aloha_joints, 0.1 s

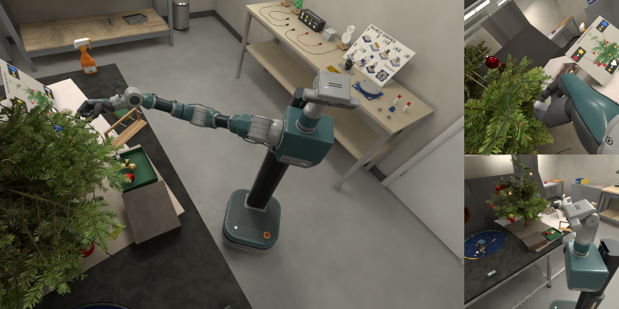R joints -41 54 91 73 67 -41 62, 213 -870 331, 94 -22 -25, -23 -97 0, 5, tips 15 34 124, 16 62 126, 6 45 63, -10 43 56, -22 42 51. Torso joints 678. Base. Camera 806 -261 1137, -61 0 -80, -19 97 15
[-0.716, 0.934, 1.585, 1.277, 1.175, -0.712, 1.087, 0.05, 0.015, 0.034, 0.124, 0.016, 0.062, 0.126, 0.006, 0.045, 0.063, -0.010, 0.043, 0.056, -0.022, 0.042, 0.051, 0.678, 0.000, 0.000, 0.000]

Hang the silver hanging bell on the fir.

[-0.704, 0.954, 1.559, 1.266, 1.155, -0.699, 1.112, 0.00, 0.016, 0.045, 0.121, 0.018, 0.049, 0.122, 0.006, 0.045, 0.062, -0.010, 0.043, 0.056, -0.022, 0.042, 0.051, 0.678, 0.000, 0.000, 0.000]
